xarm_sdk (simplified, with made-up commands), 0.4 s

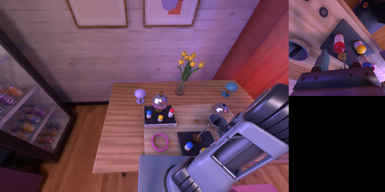R 269 -278 147, -1 -2 -100, -81 58 0, 48. Base. Camera 19 168 776, 68 1 -73, 2 -100 0
arm.set_servo_cartesian([268.7, -277.6, 146.6, -179.8, -1.3, -125.5])
arm.set_gripper_position(432)
base.move(0.0, 0.0, 0.0)

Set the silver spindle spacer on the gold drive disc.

arm.set_servo_cartesian([352.1, -305.4, 162.2, -177.2, -15.9, -119.5])
base.move(0.1, 0.0, 0.0)
